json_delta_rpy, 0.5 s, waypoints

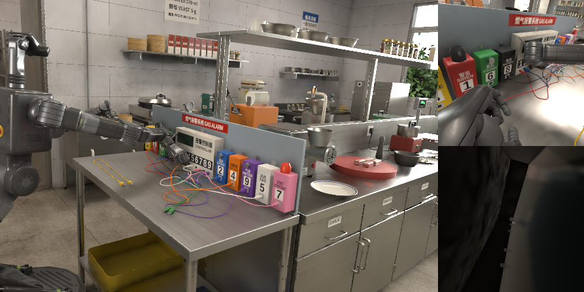R 637 -435 35, 26 -38 -89, -47 -85 23, 0, tips 12 37 105, 18 57 108, 6 45 63, -11 43 55, -22 42 51. L 579 -21 138, -47 -47 -74, -71 71 -1, 10, tips 17 -29 107, 17 -65 108, 6 -43 75, -10 -40 67, -22 -39 59. Base. Camera -756 -1445 526, 84 50 -21, 52 -85 6

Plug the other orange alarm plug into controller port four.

{"right": {"position": {"x": -2.2, "y": 0.3, "z": 0.0}, "rotation": {"roll": 0.7, "pitch": 0.8, "yaw": 4.9}, "thumb": {"thumb_x": 7.6, "thumb_y": 20.8, "thumb_z": -13.6}, "index": {"index_x": 5.1, "index_y": -21.2, "index_z": -15.2}, "middle": {"middle_x": 0.0, "middle_y": 0.0, "middle_z": 0.1}, "ring": {"ring_x": 0.5, "ring_y": 0.8, "ring_z": -0.1}, "little": {"little_x": 0.3, "little_y": 0.0, "little_z": -0.2}}, "left": {"position": {"x": 1.4, "y": -1.3, "z": -1.0}, "rotation": {"roll": 0.1, "pitch": 0.1, "yaw": 0.0}, "thumb": {"thumb_x": -0.6, "thumb_y": -0.5, "thumb_z": -0.5}, "index": {"index_x": -0.1, "index_y": -0.2, "index_z": -0.2}, "middle": {"middle_x": -0.1, "middle_y": -0.1, "middle_z": 0.0}, "ring": {"ring_x": 0.0, "ring_y": 0.0, "ring_z": 0.2}, "little": {"little_x": 0.2, "little_y": 0.0, "little_z": 0.0}}, "base": {"forward": 0.5, "left": -0.2, "turn_left": 0.1}}
